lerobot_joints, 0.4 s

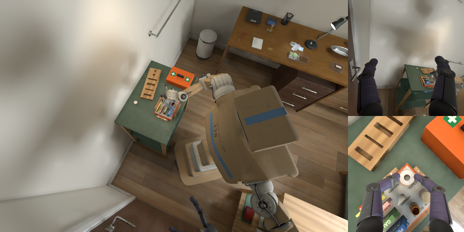R joints -12 37 -15 105 40 -90 154, 272 -531 889, 8 -52 -85, -99 -16 0, 30, tips 0 -21 146, 0 25 147. L joints 53 109 -63 142 10 13 -159, 358 257 1345, 65 -75 -7, -68 -63 37, 126, tips 0 75 146, 0 -74 147. Torso joints 647. Base. Camera 386 102 2075, -11 -34 -94, -98 21 4
{"right_j1.pos": -11.8, "right_j2.pos": 36.5, "right_j3.pos": -14.6, "right_j4.pos": 105.4, "right_j5.pos": 40.1, "right_j6.pos": -89.8, "right_j7.pos": 153.9, "right_grip.pos": 24, "right_thumb_x.pos": 0.0, "right_thumb_y.pos": -21.3, "right_thumb_z.pos": 145.9, "right_index_x.pos": 0.0, "right_index_y.pos": 25.0, "right_index_z.pos": 146.7, "left_j1.pos": 53.5, "left_j2.pos": 108.8, "left_j3.pos": -62.7, "left_j4.pos": 141.7, "left_j5.pos": 9.7, "left_j6.pos": 13.2, "left_j7.pos": -158.6, "left_grip.pos": 100, "left_thumb_x.pos": 0.0, "left_thumb_y.pos": 74.6, "left_thumb_z.pos": 146.0, "left_index_x.pos": 0.0, "left_index_y.pos": -74.1, "left_index_z.pos": 146.5, "t1.pos": 646.9, "forward.pos": 0.0, "left.pos": 0.0, "turn_left.pos": 0.0}

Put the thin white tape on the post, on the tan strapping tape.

{"right_j1.pos": -11.7, "right_j2.pos": 35.0, "right_j3.pos": -14.2, "right_j4.pos": 103.5, "right_j5.pos": 39.9, "right_j6.pos": -87.8, "right_j7.pos": 153.4, "right_grip.pos": 12, "right_thumb_x.pos": 0.0, "right_thumb_y.pos": -17.1, "right_thumb_z.pos": 144.7, "right_index_x.pos": 0.0, "right_index_y.pos": 19.5, "right_index_z.pos": 145.3, "left_j1.pos": 53.5, "left_j2.pos": 108.8, "left_j3.pos": -62.7, "left_j4.pos": 141.7, "left_j5.pos": 9.7, "left_j6.pos": 13.2, "left_j7.pos": -158.6, "left_grip.pos": 100, "left_thumb_x.pos": 0.0, "left_thumb_y.pos": 74.6, "left_thumb_z.pos": 146.0, "left_index_x.pos": 0.0, "left_index_y.pos": -74.1, "left_index_z.pos": 146.5, "t1.pos": 647.0, "forward.pos": 0.2, "left.pos": 0.2, "turn_left.pos": 0.0}
